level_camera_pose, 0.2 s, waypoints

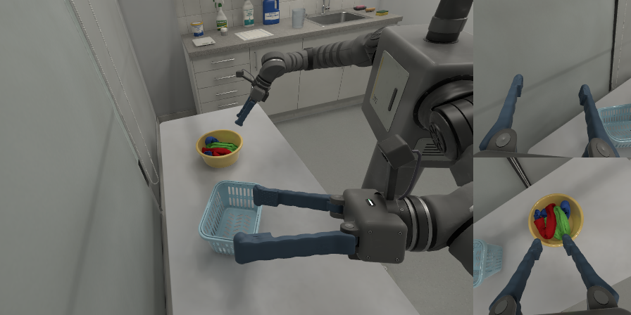R -29 540 904, -54 84 -1, 10 8 99, 46. L 0 273 203, -98 7 16, 18 42 89, 124. Camera 1505, -5 64 77, 100 8 0
R493635476446584499510508599046 L500568301402507516518542589124

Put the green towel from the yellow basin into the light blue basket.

R486643480452587509519501598046
